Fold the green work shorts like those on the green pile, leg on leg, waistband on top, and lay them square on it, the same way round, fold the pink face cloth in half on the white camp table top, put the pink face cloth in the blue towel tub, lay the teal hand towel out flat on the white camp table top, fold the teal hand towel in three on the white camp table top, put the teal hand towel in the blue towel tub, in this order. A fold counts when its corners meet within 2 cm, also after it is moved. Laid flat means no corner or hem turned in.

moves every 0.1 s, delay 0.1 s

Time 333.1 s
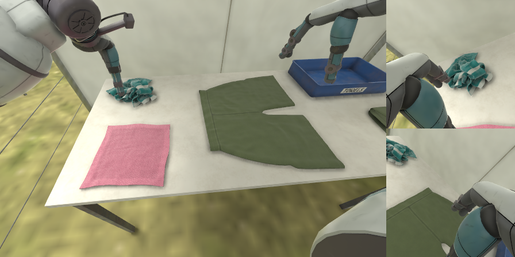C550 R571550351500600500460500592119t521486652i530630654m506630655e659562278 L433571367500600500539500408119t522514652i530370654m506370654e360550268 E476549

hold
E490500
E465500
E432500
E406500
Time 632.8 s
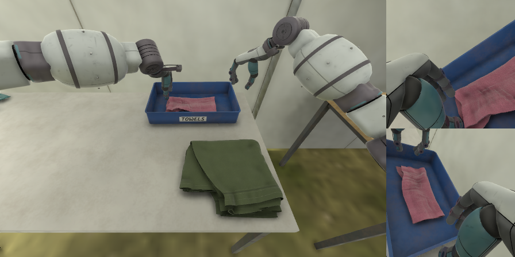C547 R551591412500600500427500568046t521524653i530591655m506591655e620573301 L465604413500600507499507400040t521472653i529412654m506411654e375531312 E500546

R526516508500484501500 L499519500501500500500t500499500i501500500
R525517508500485501500 L499519500t500499500e500507500
R524518508500486501500 L499519500501500500500e501506501
R523518508500486501500 L500517500
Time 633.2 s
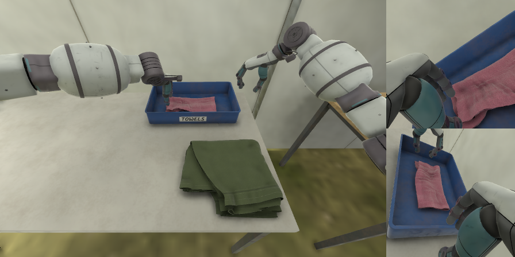C547 R562598415497600500413498549046t521524653i530591655m506591655e619573302 L465613413500600508499508400040t521472653i530412654m506411654e375536312 E500546

R521517507500487501500 L500516499501500500500
R519514507501488501500 L500514500
R517514506500490500500 L500513500501500500500t500497500i500502500m500501500
R515512505500492500500 L500511500t500499500i500501500
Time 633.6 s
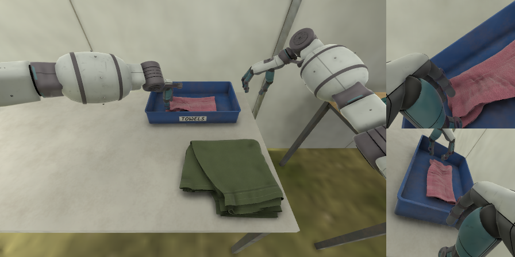C547 R571605418495600500405495531046t521524653i530591655m506591655e614572306 L465619413500600509499509400040t521472653i530412654m506411654e375539312 E500546

R508507503500495500500 L500506500t500497500i500502500
Lt500501500i500499500
R500500500
hold
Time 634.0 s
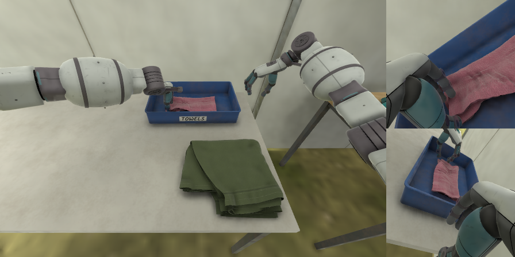C547 R575608419494600500403494523046t521524653i530591655m506591655e611571308 L465622413500600510499510401037t522470653i530413654m506412654e375541312 E500546

hold
hold
R500501501 L500501501
R500502502
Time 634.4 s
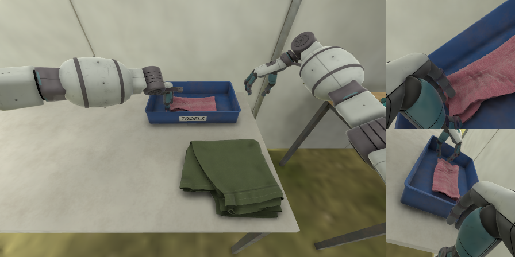C547 R575608419495600500403495523046t521524653i530591655m506591655e611571308 L465622413500600510499510401039t521471653i530412654m506412654e375541312 E500546

R500501501
hold
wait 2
L500504500
L500508499
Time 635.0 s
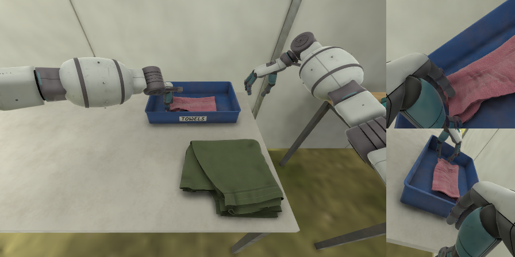C547 R576608420495600500403495523046t521524653i530591655m506591655e610571309 L465622414500600510499510401039t521471653i530412654m506412654e375541313 E500546

L500509499501500501500
L500507499e501501500
L500504499e502499501
hold
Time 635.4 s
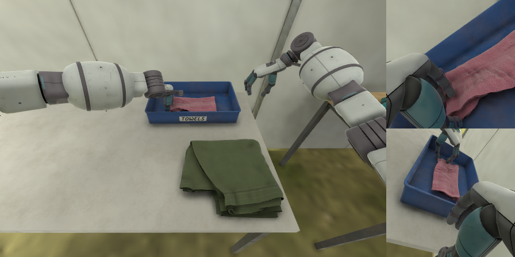C547 R576609420495600500403495523046t521524653i530591655m506591655e610571309 L465626413499599511499511401039t521471653i530412654m506412654e376543313 E500546

R500501500
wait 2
L500500500
L500501500
L500502500
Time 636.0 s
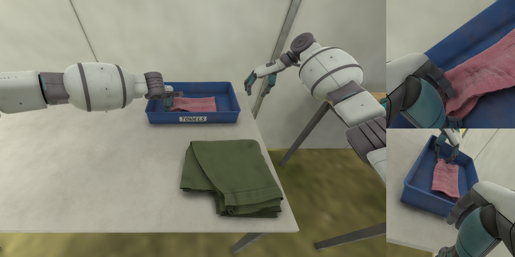C547 R576609420495600500403495523046t521524653i530591655m506591655e610571309 L465627413499599511499511401039t521471653i530412654m506412654e376543313 E500546

L500502500
L500502500
L500503500
L500503500
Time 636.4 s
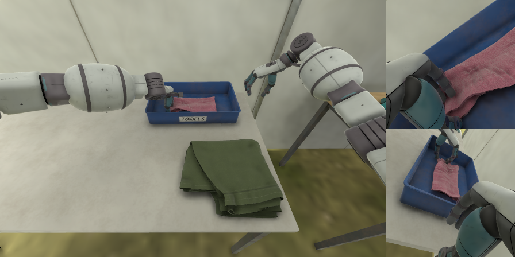C547 R576609420495600500403495523046t521524653i530591655m506591655e610571309 L465628413499599511499511401039t521471653i530412654m506412654e376543313 E500546

L500503500
hold
Li499501500
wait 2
L500503500499500500500t500501500
hold
L500503501498500500500t500501500
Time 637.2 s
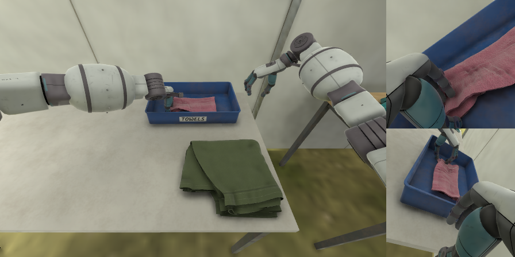C547 R576609420495600500403495523046t521524653i530591655m506591655e610571309 L465628413499599510499510401038t521471653i529413654m506412654e376544313 E500546

L500503501497499500500t500501501
L499502500
L499502499499500500500t501495500i500503500m500502500
L499503498t501486497i500509498m500505499
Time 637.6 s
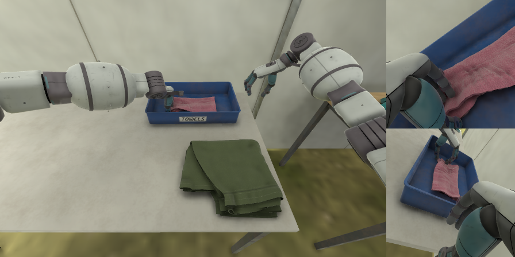C547 R576609420495600500403495523046t521524653i530591655m506591655e610571309 L465628413499600508499508400039t521472653i529413654m506412654e377543314 E500546

L499503498t502479495i500513497m500507498
L499503498t502480494i500514496m500508498
L499502498t501488497i500509498
L499502497t500492498i500507499m500505500
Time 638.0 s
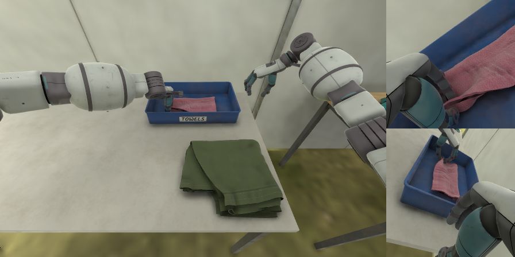C547 R576609420495600500403495523046t521524653i530591655m506591655e610571309 L465628413499600508499508400010t523452649i529424652m506420652e376543313 E500546

Lt500495499
L499503498t500494499i500507499m500504500
L499503498t500496499i500506499
L499503498
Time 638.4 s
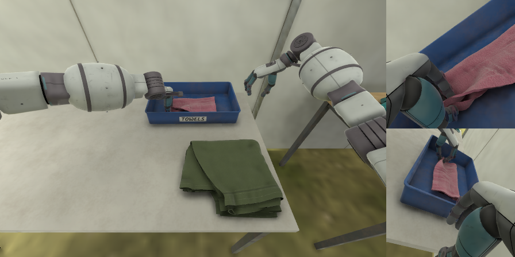C547 R576609420495600500403495523046t521524653i530591655m506591655e610571309 L464628412499600508499508400007t523452650i529426653m506424653e376543313 E500546

L499503498t500497500i500505499
Lt499499500i500504499m500501500
Lt499500501i500502500m500501501
L500504499t499502501
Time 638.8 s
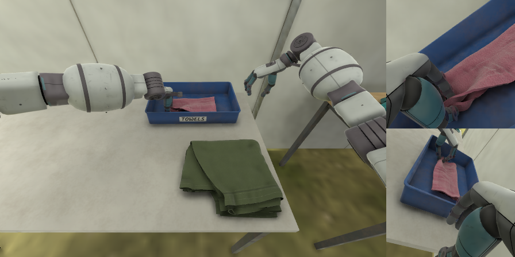C547 R576609420495600500403495523046t521524653i530591655m506591655e610571309 L464628412499600508499508400008t522454651i529426653m506424653e375543313 E500546

Lt499503501i500501500m500500501
Lt499503501i500500501
Lt499503501
Lt500503501i500499501
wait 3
R499499500500502499500 L499504498t500501500
R499498500500503499500 Lt500502500i501498500m500499500
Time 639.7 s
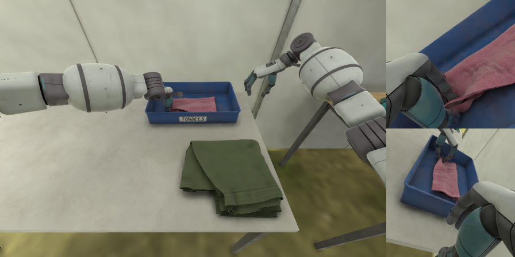C546 R576609420495600500403495523046t521524653i530591655m506591655e610571309 L464628412499600508499508400013t522459653i529426654m506424654e375543313 E500546

R498497500500503500500 L500503497t500505500i501495500m500496500
R496496501500504500500 L500503497t500503500i500497500m500498500
R494494500500505499500 L500501498499500499500t500505501i500494501m500495501
R493493500500505499500 L500500499498500499500t500502500
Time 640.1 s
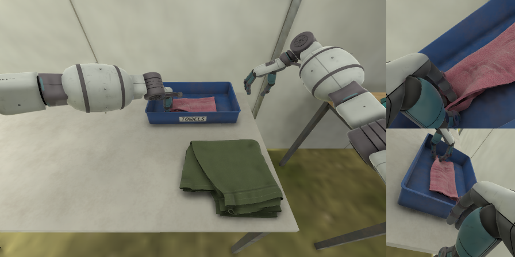C547 R574607420495600500404496528046t521524653i530591655m506591655e612571308 L464628411499600508499508400020t522462653i530423654m506422654e375543312 E500546

R492492500500506499500 L500498499t500505500i500491500m500492501
R490492501499508499500 L501496500499501500500t500501500i500495500m500496501
R486489501499510500500 L501492501499501500500t500504500i500493500m501494500
R480486501500512500500e507499495 L501489503498501500500i500498500m500499500
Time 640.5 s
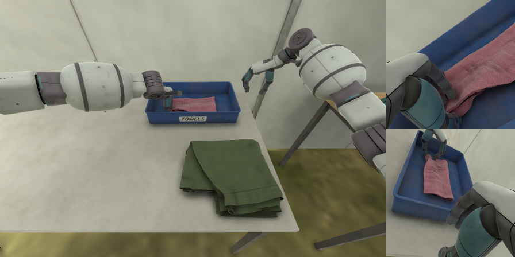C547 R571604420498600500407498537046t521524653i530591655m506591655e613572307 L464627410500600506499506400030t521466653i530416654m506416655e375543312 E500546

R477486501500514499500 L501486504t500505500i500498500m500498500
R475487501500514499500 L501485505498501500500t500503500i500501500
R473492502500514500500 L501486506498501500500t500504500i500499500m500498500
R472496503500515500500 L501488507498501500500t500502500m500499500e504490503
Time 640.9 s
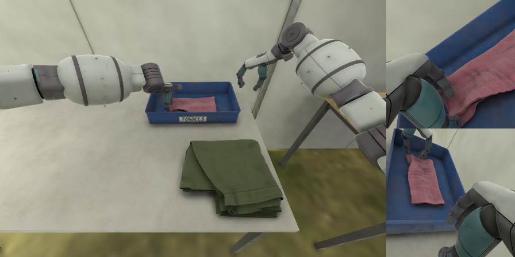C547 R562598420499600499416499554046t521524653i530591655m506591655e615571306 L465621412500600504497504400036t521470653i530413655m506413655e375540313 E500546

R470500503499516499500 L502489508498501500500t500502500i500498500m500498500
R468501504499517499500 L502488510498501500500
R465501504500517500500 L502489511498502500500t500502500
R465501505500517500500 L502490512498502500500i500499500m500499500
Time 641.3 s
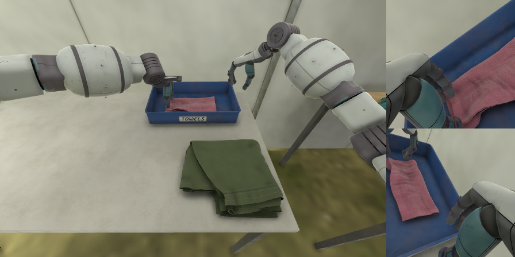C547 R549597422500600498431501573046t521524653i530591655m506591655e613573307 L465616415500600501496501400040t521472653i530412655m506412655e378536314 E500546

R467502505499517499500e486498510 L502492512498502500500i500499500
R469502506499516499500 L502493512498502500500
R473502507499515499500 L502496512498501500500
R477504507499514499500 L502498511498501500500t500501500i500499500m500499500
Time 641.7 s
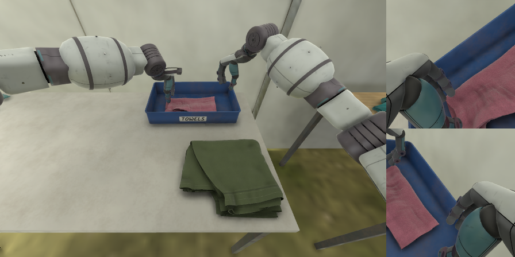C547 R535598424500600497451503587046t521524653i530591655m506591655e606572311 L466612420500600497493497400042t521473653i530411655m506411655e381535316 E500546

R480507507499512499500 L502500510498501500500
R482509507499510499500 L501500510e508498504
R485511508499509499500 L501501509499501500500
R486513508499508499500 L502501508t500501500i500499500m500499499
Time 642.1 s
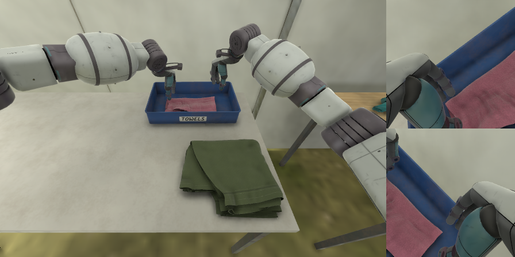C547 R526601427500600494469506595046t521524653i530591655m506591655e598573315 L467612424500600494491494401044t521474653i530410655m506410655e385535319 E500546

R488516508499508500500 L502503508499501500500
R489516508499508500500 L501502508499501500500m500499500
R491516508499507499500 L501503507499500499500
R492516507499506499500 L501503506499500500500
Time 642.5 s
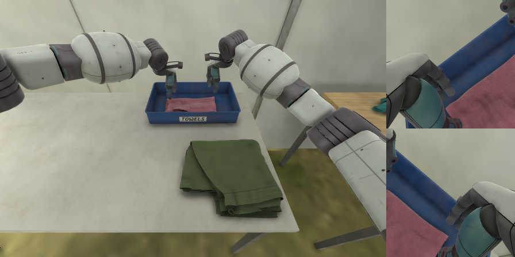C547 R521607430500600492480508598046t521524653i530591655m506591655e591575318 L468613428500600492490492401045t521475653i530409655m506409654e389536320 E500546

R494514507500506499500 L501504506499500500500
R495512506500505500500 L501504505499501500500
R498507503500503500500
hold
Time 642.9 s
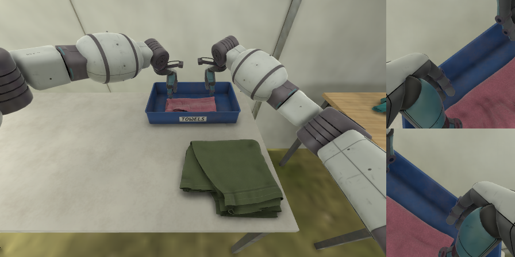C547 R518613433500600491489509599046t521524653i530591655m506591655e586576319 L468615430500600491489491401046t521475653i530409655m506409655e391538322 E500546

hold
R500500500
hold
hold
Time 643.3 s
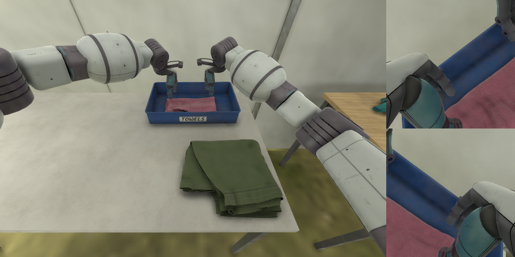C547 R518614434500600491490509599046t521524653i530591655m506591655e585576319 L468615430500600491489491401046t521475653i530409655m506409655e392538322 E500546

R500504502 L500503503
R500507504i500499500 L499506506500499500500t501500500i500501500
R500511506t500501500m500499500 L499510508m500501500
R501513506500499500500t500502500 L499511508t500499500m500502500
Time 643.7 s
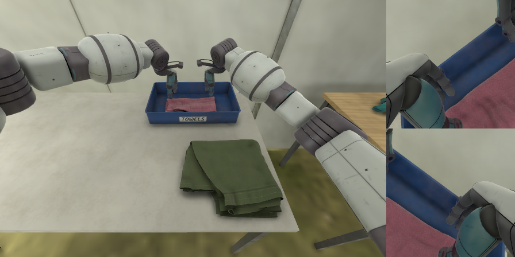C547 R518615434500600491490509599046t521524653i530591655m506591655e584577320 L468616431500600491489491401045t521475653i530409655m506409655e393539322 E500546

R500514504t500503500i500498500 L499513505501500500500t500497500i500502500
R501514502501500500500t500501500i500499500 L499513502501499500500t500499500i500501500e502504501
R500514501e501504499 L499514500e502503501
R500514500m500499500 L499513500
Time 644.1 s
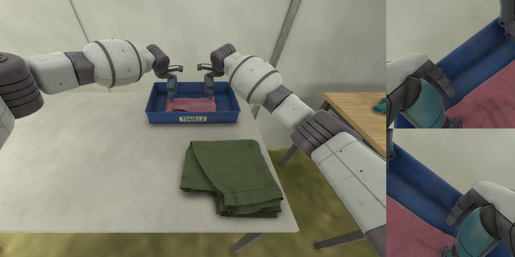C547 R518621436500600491489509599043t521527653i530589655m506590655e583579319 L468621434500600491490491401042t521473653i530411655m506410655e395541323 E500546

R500511500 L500512500
R500511500 L500510501
R500506500 L500505501
L500502500
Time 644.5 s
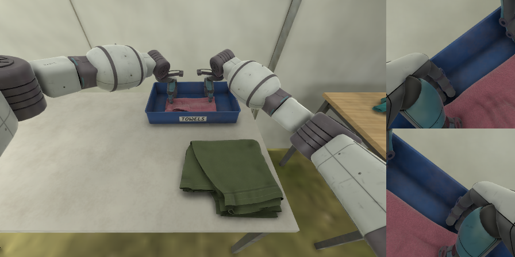C547 R518626436500600492489508599043t521526653i530589655m506590655e583580318 L467626434500600491491491401042t521473653i530411655m506411655e395543323 E500546

hold
hold
hold
hold
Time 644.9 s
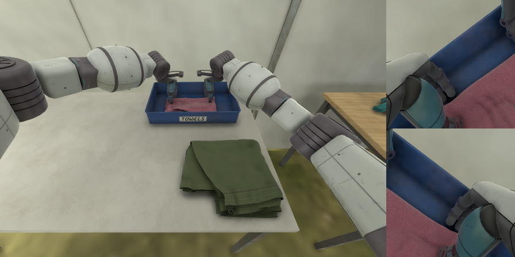C547 R518627436500600492489508599043t521526653i530589655m506590655e583580318 L467626434500600491491491401042t521473653i530411655m506411655e395544323 E500546

R500501500 L500501500
R500502500 L500502500
R500503500 L500503500
R500503500 L500503500
R500504500 L500503500
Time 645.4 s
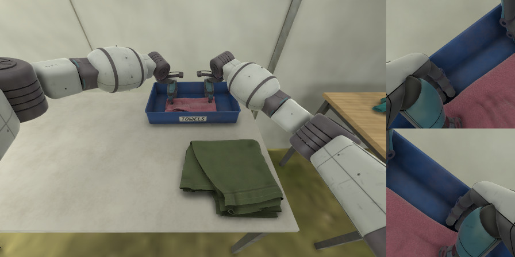C547 R518627436500600492489508599043t521526653i530589655m506590655e583581318 L467627434500600491491491401042t521473653i530411655m506411655e395544323 E500546

R500504500 L500503500
R500503500 L500503500
R500503500t500501500 L500503500
R500504501
Lt500501501
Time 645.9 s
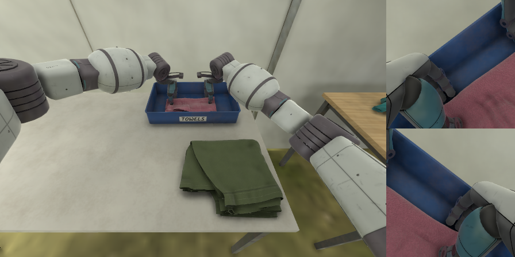C546 R518628436500600492489508599043t521526653i530589655m506589655e583581318 L467628434500600491491491401042t521473653i530411655m506411655e396545323 E500546

L500503500i500499500
hold
Ri500501500
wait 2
R500503500
Lt500502500
Ri500501500
hold
Li500498501m500499500
Rt501501500
hold
Ri500501501 Lt500501499i500498500
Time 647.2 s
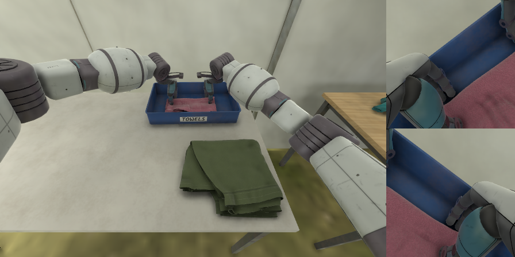C546 R518628436500600492489508599042t521527653i530589654m506589655e582581318 L467628434501600491491492401043t521474653i530411655m506410655e396545324 E500546

Lm500501500
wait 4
Lt501500501
hold
Ri500501500
Rt501500500
hold
hold
hold
Li500499500
hold
Ri499500499
hold
hold
Lt500499500
Ri501501501
hold
hold
hold
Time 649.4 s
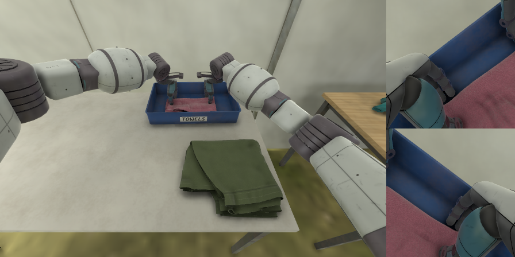C546 R518628437500600492489508599042t522527653i530589655m506589655e582581318 L467628434500600491491491401043t521474653i530410654m506411655e395545323 E500546

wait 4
Rt500501500i500499500m500499500 Lt500499500i500501500m500501500
R500504500499500499500t500502500 L500503500
R500504499t500506499i500496499m500498499 L500504499498500500500t500494499i500503499m500502499
R500504498498500500500t501513498i500491499m500496499 Lt501487498i500508499m500504499
R501504498498500500500t501518496i500488497m500494498 L500503498498500501500t501482496i500511498m500506498
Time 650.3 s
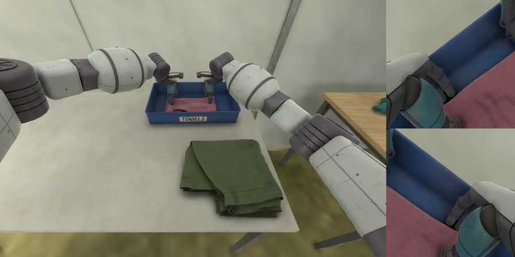C546 R518628436501600491489509599038t521529653i530588654m506588654e582581319 L467628434501600490491490401039t521471653i530411654m506412654e396545324 E500546

R501503498498500500500t502518496i500488498m500494499 L500503498498501501500t502482496i500511498m500506499
R500502499498500499500t501518495i500489497m500492498 L500503498498501500500t502482495i500512497m500507498
R500502499i500491498m500493499 L500502499498500500500t501486496i500509498m500507499
R500502498499500500500t501511497i499492498m500494499 L499502499498500500500i500508498m500506499
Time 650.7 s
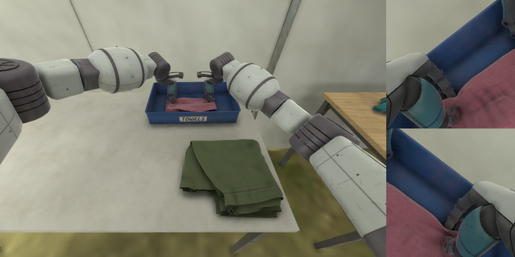C547 R518629435501599489489511599013t523545650i530576652m506582653e582581319 L467628433500599488490488401013t523454649i530423652m506418653e396545324 E500546

R500503498498500500500t500509497i499492498m500495499 L500502498498500500500t501490497m500505499
R501503498i499491498m500495499 L499503498498500501500t501490497i500508498m500505499
Rt500509497m500495499 L499503498498500501500t501489497m500505499
R501503498498500500500t500509497i500490497m500495499 L499503499498500500500i499509498m501505499
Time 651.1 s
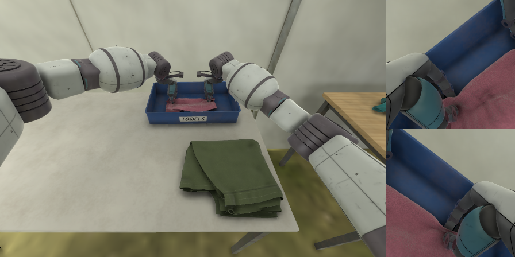C546 R518629434501599487489513599005t523550649i529574652m506577652e582581319 L467629432500599485490485402007t523451649i530425652m506423652e397545324 E500546

R501504498t500510497i500490497m500495499 L499503498498500500500t501489497i499510498m501505500
R500504498498500499500t500511497i500489497 L498504498497500500500t501488496m500505499
Rm501495499 L498504498i500511497m500506499
R501504498498499499500t500512497i500488497m501495499 L498504498498499501500t502486495
